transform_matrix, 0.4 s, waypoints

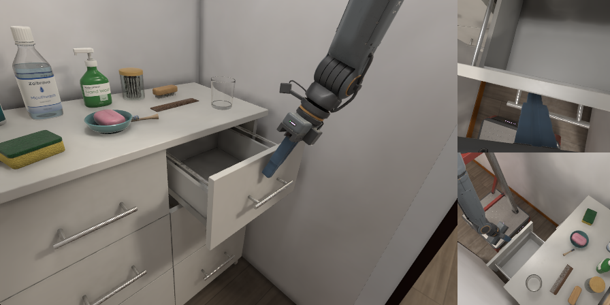R 537 -180 144, 28 28 -92, 8 -96 -27, 0. Camera 248 284 492, 60 -63 -49, -70 -71 7
matrix: 0.956 0.085 0.281 0.537 0.002 -0.959 0.284 -0.180 0.293 -0.271 -0.917 0.144; gripper: 0.000

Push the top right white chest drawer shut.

matrix: 0.952 0.087 0.295 0.663 0.000 -0.959 0.284 -0.179 0.307 -0.270 -0.912 0.143
